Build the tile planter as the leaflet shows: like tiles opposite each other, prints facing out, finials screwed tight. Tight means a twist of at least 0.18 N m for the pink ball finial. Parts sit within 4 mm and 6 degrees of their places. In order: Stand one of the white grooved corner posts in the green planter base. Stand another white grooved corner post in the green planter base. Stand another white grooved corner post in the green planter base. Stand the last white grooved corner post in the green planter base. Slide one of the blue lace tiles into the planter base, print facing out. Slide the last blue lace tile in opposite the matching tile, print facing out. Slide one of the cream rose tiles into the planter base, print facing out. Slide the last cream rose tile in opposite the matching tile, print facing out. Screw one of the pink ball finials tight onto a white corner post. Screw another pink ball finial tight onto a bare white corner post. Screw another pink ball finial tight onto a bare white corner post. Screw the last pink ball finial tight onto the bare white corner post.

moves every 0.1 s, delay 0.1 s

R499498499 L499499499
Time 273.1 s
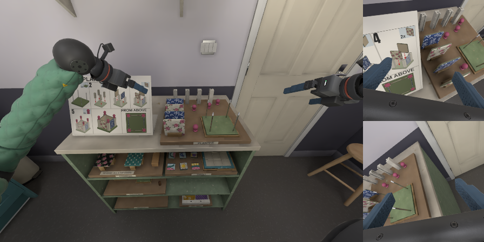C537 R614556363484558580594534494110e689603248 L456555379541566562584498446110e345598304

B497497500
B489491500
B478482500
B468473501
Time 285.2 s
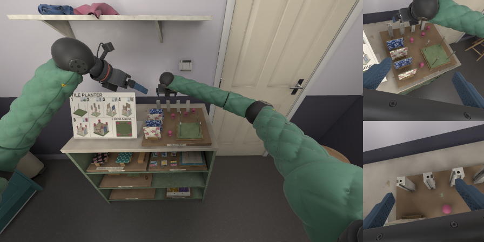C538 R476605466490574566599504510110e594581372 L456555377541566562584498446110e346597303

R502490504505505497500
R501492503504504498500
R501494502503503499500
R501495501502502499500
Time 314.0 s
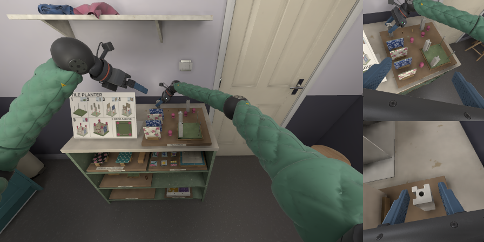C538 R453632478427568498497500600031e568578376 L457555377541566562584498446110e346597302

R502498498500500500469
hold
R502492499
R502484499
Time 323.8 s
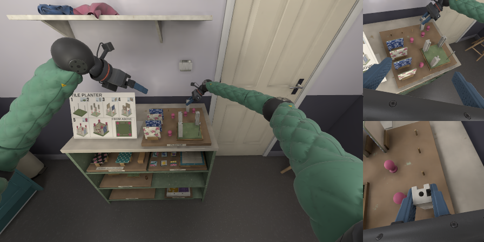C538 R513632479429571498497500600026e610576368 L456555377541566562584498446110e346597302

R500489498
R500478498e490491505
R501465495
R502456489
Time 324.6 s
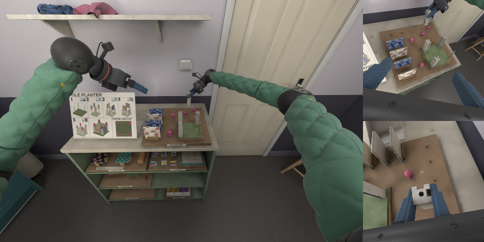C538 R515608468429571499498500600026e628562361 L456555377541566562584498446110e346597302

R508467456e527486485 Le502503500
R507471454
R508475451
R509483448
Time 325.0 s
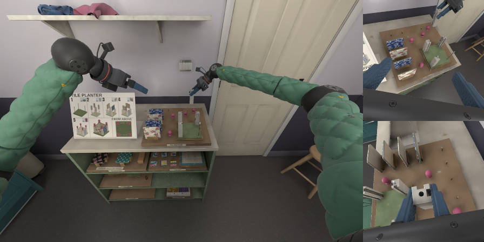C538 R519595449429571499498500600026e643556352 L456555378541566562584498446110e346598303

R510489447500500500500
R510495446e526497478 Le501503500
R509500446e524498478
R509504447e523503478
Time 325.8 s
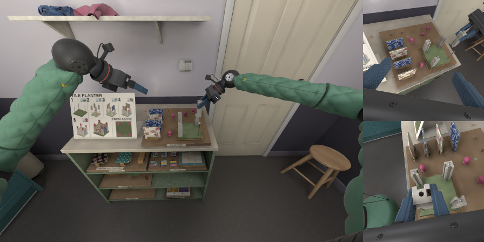C537 R527596406429571499498499600026e667555329 L456555378541566562584498446110e345598303

R501502488
hold
hold
hold
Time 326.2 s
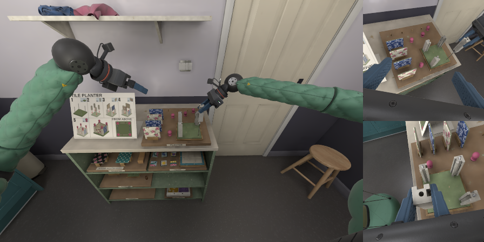C537 R528597402429571498498500600026e668556327 L456555378541566562584498446110e345598303

hold
R499501498
R498503498
R498503499
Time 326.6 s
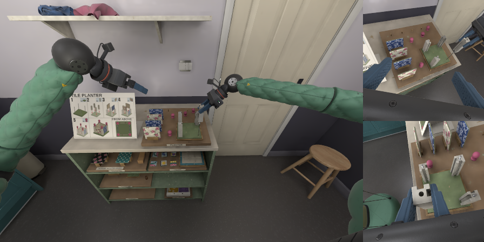C537 R527598402429571498498500600026e668556327 L456555378541566562584498446110e345598303

R499503499
R499503499
R499503499
R499503498
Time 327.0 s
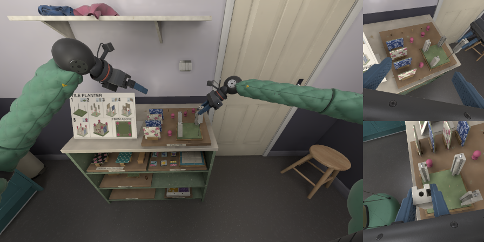C537 R527600402429571498498500600026e668557328 L456555378541566562584498446110e345598303

R499503498
R500503499
R500503499
hold
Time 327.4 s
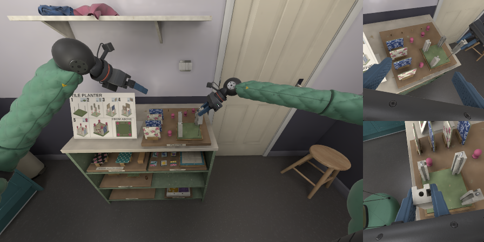C537 R528602402429571498498500600026e668558328 L456555378541566562584498446110e345598303

hold
hold
R499506498
R499514498
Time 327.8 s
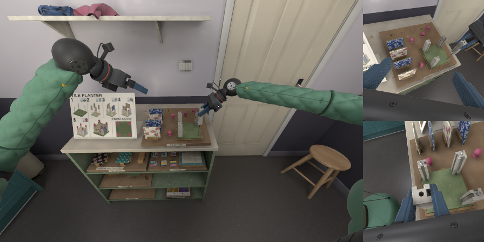C537 R528604402429571498498500600026e668558328 L456555378541566562584498446110e345598303

R499524499e494507507
R499530499e494508507
R499535499
R499534499
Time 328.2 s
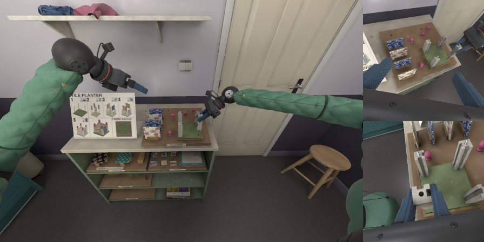C537 R527619402429571498498500600026e668561328 L456555378541566562584498446110e345597303

R500526498
R500520498
R499512499
R499508499
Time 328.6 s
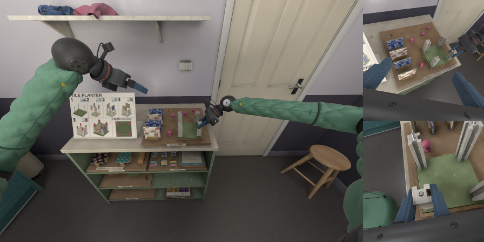C537 R527627402429571498498500600026e667565329 L456555378541566562584498446110e345597303

hold
hold
R500499499500500499518
hold
hold
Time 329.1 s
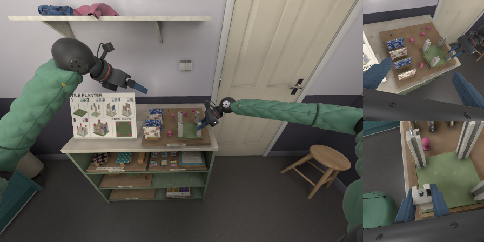C537 R527628402429571498498500600027e667565329 L456555378541566562584498446110e345598303

hold
R500497498
R505492498
R512484499
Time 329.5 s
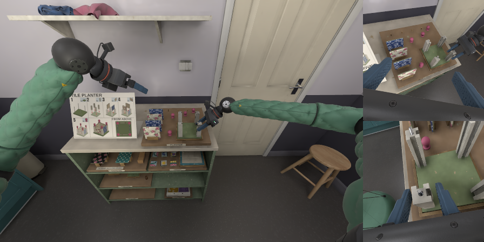C537 R528628402430571498498500600044e667565328 L456555378541566562584498446110e345597303

R518473499
R519464499e508488491
R501463502
R478467504
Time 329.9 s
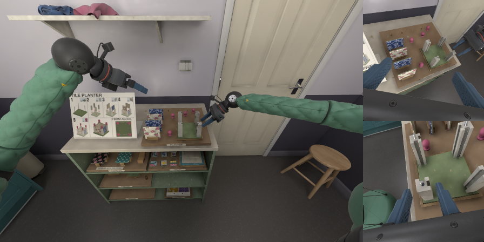C537 R535615402430571499498500600044e671560324 L456555378541566562584498446110e345597303

R459478507
R450488508
R447495508e463499540
R448497508e461497539
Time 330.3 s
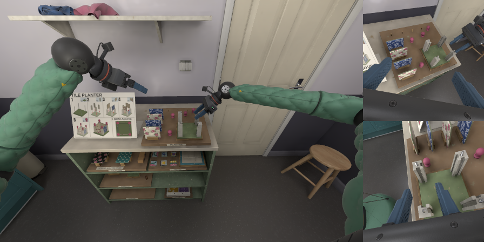C537 R517608406430571498498500600044e659558338 L456555378541566562584498446110e345597303

R448498507
R448501507
R449503507
R449506508e454501533
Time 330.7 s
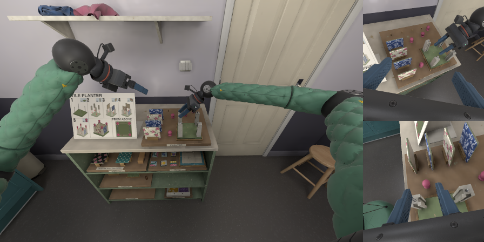C537 R495609410430571498497500600044e642559352 L456555378541566562584498446110e345598303

R449509508e452502532 Le502505502
R450511508501500499500e451506529
R454513507
R459515505
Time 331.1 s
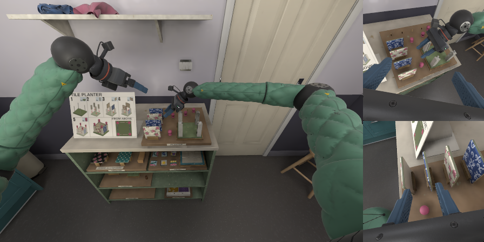C538 R473614413430572498497500600044e624559364 L456555378541566562584498446110e346597303

R470513504
R482508502
R492503501
hold
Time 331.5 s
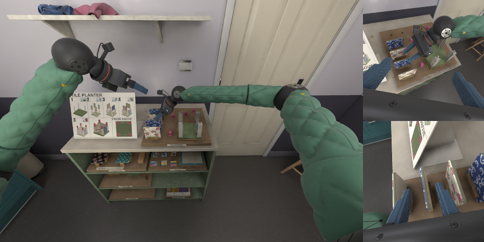C538 R461619415431572498497500600044e615561368 L456555378541566562584498446110e346597302

hold
hold
hold
hold
R501499499
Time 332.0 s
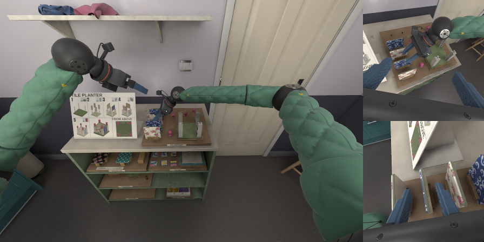C538 R461619416430572498497500600044e615561368 L456555378541566562584498446110e346597303

hold
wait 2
R498505498
R494512498
R492517498
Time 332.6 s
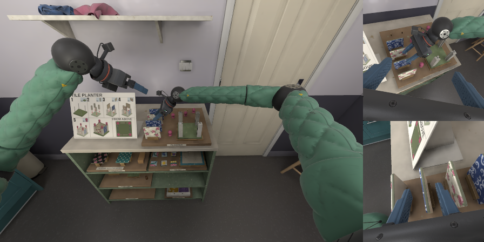C537 R460622415430572498497500600044e614563368 L456555378541566562584498446110e346597303

R491519499
R492517499
R495510499
R498504498
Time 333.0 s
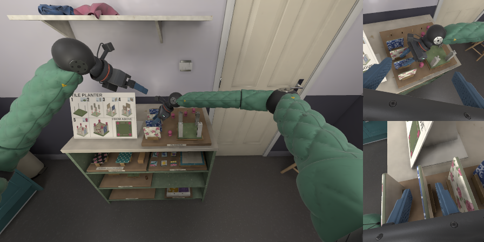C538 R457629415430572498497500600044e611567369 L456555378541566562584498446110e346597303

hold
hold
hold
R501498499500500500460
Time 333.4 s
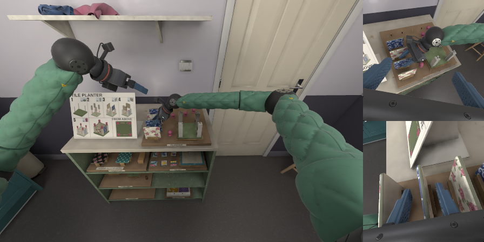C538 R456630415430572498497500600044e610567369 L456555378541566562584498446110e346597303

R501498499500500500460
R500499499500500500460
R500499499500500500468
hold
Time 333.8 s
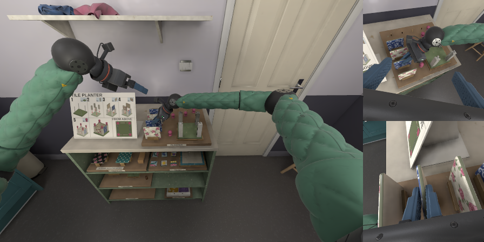C538 R456630415430572498497500600008e610567369 L456555378541566562584498446110e346597303

hold
R501497499e494502502
R501490499e495498502
R501479499500501500500
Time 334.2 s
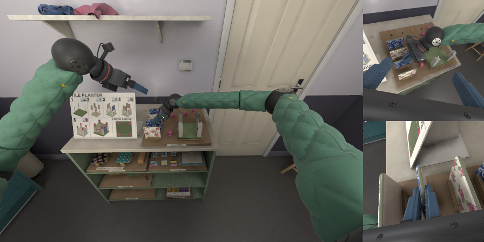C538 R456629415430572498497500600008e610565369 L456555378541566562584498446110e346597302

R502466499500502500500
R505457499500505500500
R510462500500510500500
R515471501500515500500
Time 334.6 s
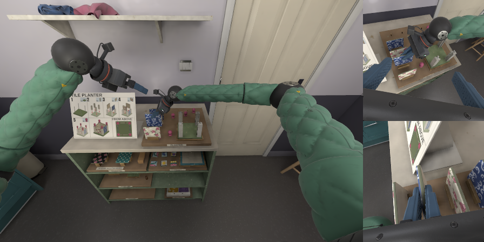C538 R458614415431572504506500600008e614555368 L456555377541566562584498446110e346597302

R517480501500518500500e510473495
R517482501500518500500e508473495
R517483501500517500500
R518483500500518500500
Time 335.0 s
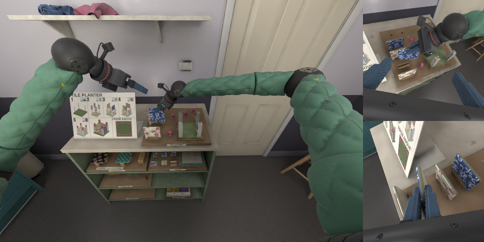C538 R466606417434572523533500594008e620542365 L456555378541566562584498446110e346597303

R517484499500518500500
R518484500500517500500
R518483500500517500500e503492497
R517484500500518500500
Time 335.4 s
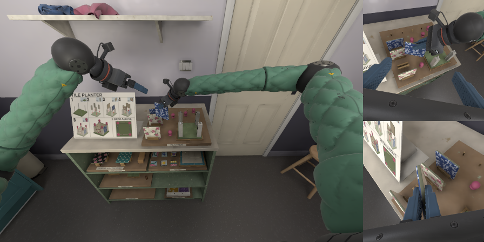C538 R474599417444572541559500580008e625537362 L456555378541566562584498446110e346598303

R518485500500518500500
R518487500500518500500
R518489500500518500500
R518490500500518500500e497498501
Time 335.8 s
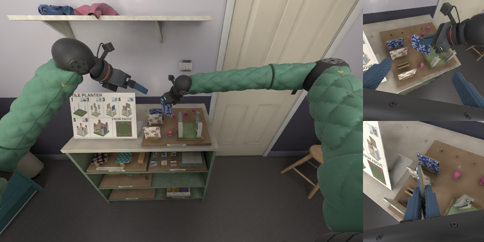C537 R481595418456572554577500564008e628536360 L456555378541566562584498446110e346597303

R519491499500518500500e496496501
R518494499500517500500e495498502
R518497499500518500500e495501503
R519498499500518500500e493503504
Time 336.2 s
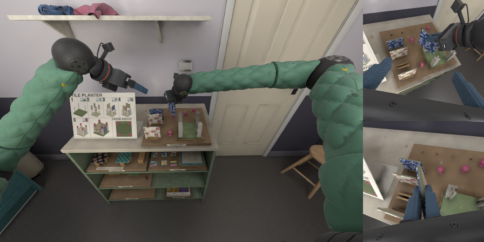C537 R490592418472572564592501540008e628534360 L456555378541566562584498446110e346597303

R519501498500518499500e494501504
R519503498500517499500
R518506498500517500500
R516507498500515500500
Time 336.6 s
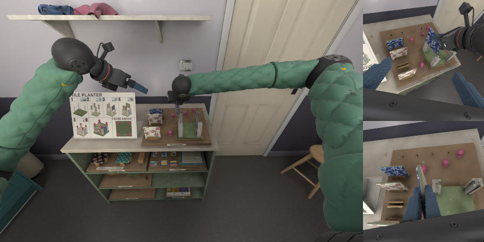C537 R498594418490572569599500515008e627534360 L456555378541566562584498446110e346597303

R512507498500512500500
R508505498500508500500
hold
R502499499
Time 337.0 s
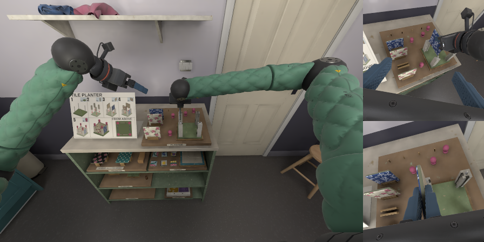C538 R502597418498572569600500502008e626536361 L456555378541566562584498446110e346597303

R501498499
hold
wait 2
R500499499
R500501499501501500500
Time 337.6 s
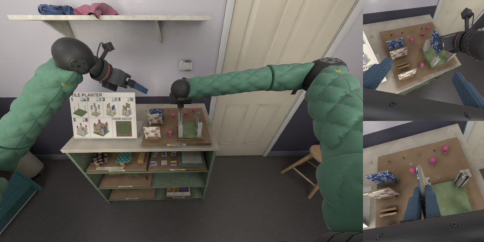C537 R502597418498572569600500502008e626536361 L456555378541566562584498446110e346597303

R501503498
R501503498
R501503499e494502503
R500503499
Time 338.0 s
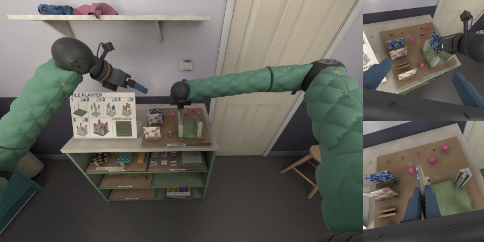C538 R502599418499572570600500501008e625537362 L456555378541566562584498446110e346597303

R500503499
R500503498
R500503498
R500503499
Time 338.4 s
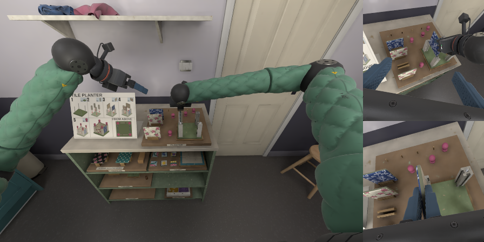C537 R502602418499572570600500501008e625538362 L456555378541566562584498446110e346597303

R501503499
R501503499
R500502499
hold
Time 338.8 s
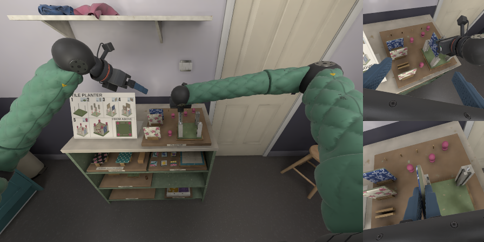C537 R502604418499572570600500501008e625539362 L456555378541566562584498446110e346597303

R500498498
hold
hold
R500506499
R500515499
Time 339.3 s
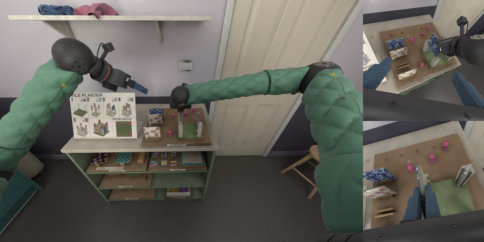C537 R502605418499572570600500501008e625540362 L456555378541566562584498446110e346597303

R500521499e493513505
R501524499e492514505
R501525498e495515504
R500525498e492516505
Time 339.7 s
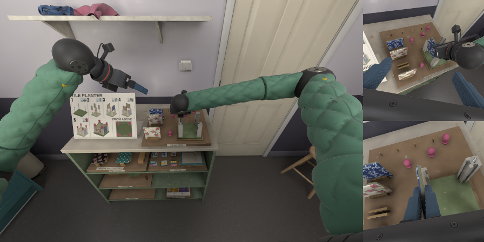C537 R502616418499572570600500501008e624545363 L456555378541566562584498446110e346597303

R500523498e492514505
R500518498e493512504
R500514498
R500508499
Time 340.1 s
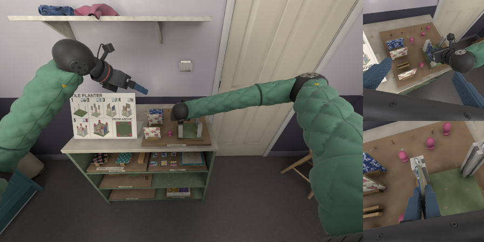C537 R502625418499572570600500501008e623549364 L456555378541566562584498446110e346598303

R500502499
hold
hold
R501499499499500500536
hold
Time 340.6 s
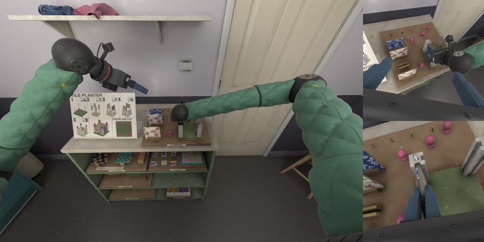C537 R502626418499572570600500501008e623550364 L456555378541566562584498446110e346598303

hold
R500499499
hold
hold
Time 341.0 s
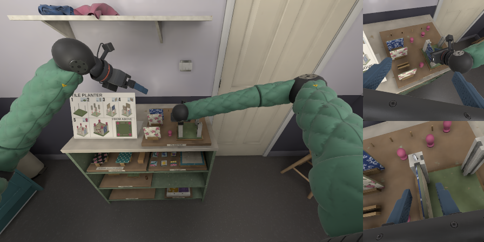C537 R502627418499572569600500501044e623550364 L456555378541566562584498446110e346598303

R501494497
R501486493
R498477491500498500500
R494470490498495500500e499485499
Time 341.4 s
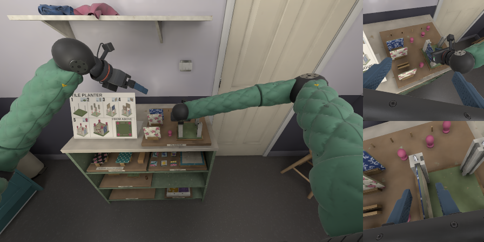C538 R502623416499572569600500502044e624548364 L456555378541566562584498446110e346598303

R489473495495491499500
R485480504493487499500
R483491510492485499500
R482494513493484499500
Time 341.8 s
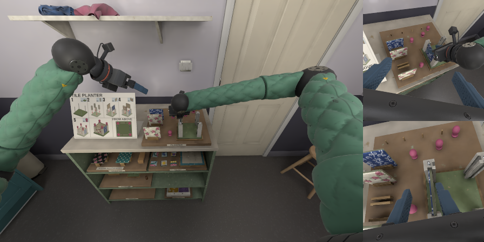C537 R497613416489578562598500517044e624542363 L456555378541566562584498446110e346598303

R482497512493483498500e488494505
R483498511492483498500
R483498511493484497500
R483499512493484497500
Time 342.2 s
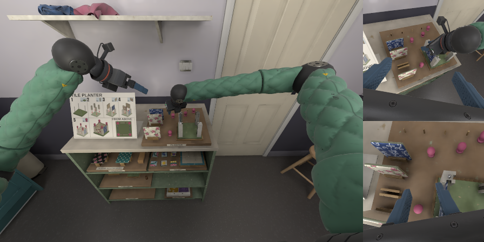C538 R489613422478585548591500542044e620539365 L456555378541566562584498446110e346597303

R484500511494485497500
R485501511494484496500
R484501511494484495500
R484501511494484495500
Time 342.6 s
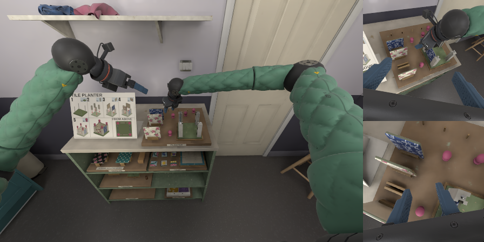C538 R480614428473591532576500565044e612539368 L456555378541566562584498446110e346597303

R485501511495484495500e471504511
R486502511495484495500
R486501511495484494500
R486502511496484493500
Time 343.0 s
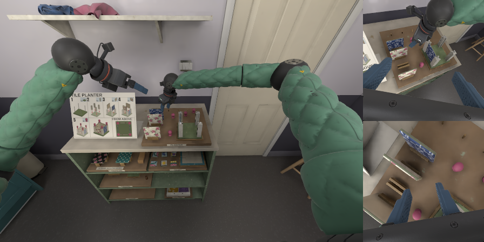C538 R474615433474595519560500580044e601540372 L456555378541566562584498446110e346597303

R486502512497485493500
R486502512497484494500
R486501512497484493500
R487502512497485493500
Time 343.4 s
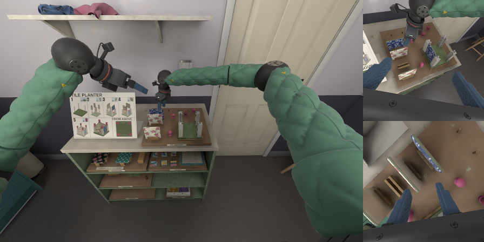C538 R468616439481598508539500592044e587542375 L456555377541566562584498446110e346597302

R487502512498484493500
R488502513499484492500
R488501513499485492500
R489502512499486493500
